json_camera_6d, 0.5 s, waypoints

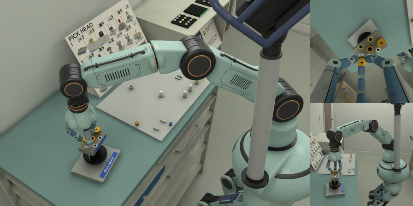R -227 116 1099, -1 71 71, 100 2 -1, 19, tips 0 -17 146, 15 9 146, -15 9 146. Base. Camera 1041, 1 -71 -70
{"arm": {"position": [-0.227, 0.116, 1.099], "rotation": [0.021, -0.708, 0.706, 1.000, 0.019, -0.010], "gripper": 0.019, "thumb": [0.000, -0.017, 0.146], "index": [0.015, 0.009, 0.146], "middle": [-0.015, 0.009, 0.146]}, "base": [0.000, 0.000, 0.000]}

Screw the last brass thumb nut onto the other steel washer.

{"arm": {"position": [-0.228, 0.124, 1.107], "rotation": [0.025, -0.706, 0.707, 1.000, 0.024, -0.011], "gripper": 0.004, "thumb": [0.000, -0.009, 0.143], "index": [0.005, 0.003, 0.141], "middle": [-0.005, 0.004, 0.141]}, "base": [0.000, 0.000, 0.000]}
